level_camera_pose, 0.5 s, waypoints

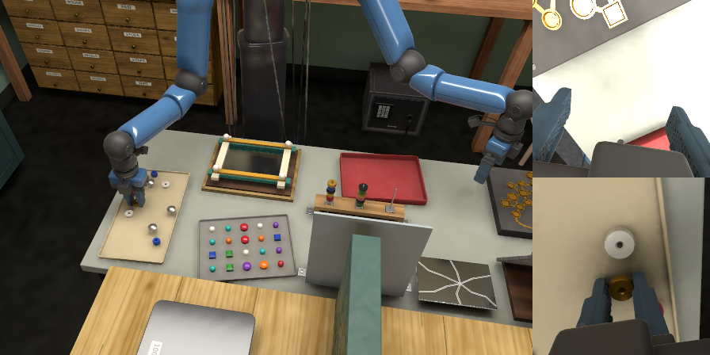R -379 1059 890, 0 100 0, -99 0 16, 24. L 627 941 911, 0 100 0, -71 0 -71, 94. Base. Camera 1078, 0 73 68, 100 0 0
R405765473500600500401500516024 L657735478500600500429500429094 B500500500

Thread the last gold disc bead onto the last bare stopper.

R407755472500600500401500516014
